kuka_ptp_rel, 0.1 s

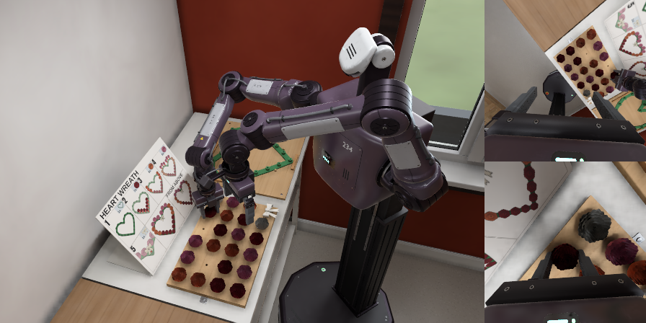R joints 70 67 -101 98 -62 -11 31, 409 -356 18, 0 0 -100, -100 5 0, 49. L joints 154 -5 -134 97 -29 58 -161, 442 -41 384, 0 0 -100, 0 -100 0, 110. Torso joints 803. Base. Camera 768 614 1213, -34 -65 -67, -87 50 -4

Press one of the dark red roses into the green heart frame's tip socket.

R: PTP_REL {A1 0.68, A2 0.63, A3 0.54, A4 0.93, A5 -1.20, A6 0.16, A7 0.39}
R: GRIP(34.6)
